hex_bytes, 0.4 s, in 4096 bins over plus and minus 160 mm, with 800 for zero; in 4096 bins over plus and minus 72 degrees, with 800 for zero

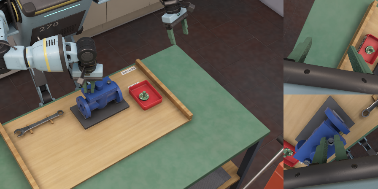R -144 1175 1038, 0 100 -1, -100 0 -4, 16. L 224 1115 1308, 31 92 -25, -65 1 -76, 80. Base. Camera 1341, 4 75 66, 100 -5 0

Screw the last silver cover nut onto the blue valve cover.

8058018037FB808D35FF280080080080080080045C800800800
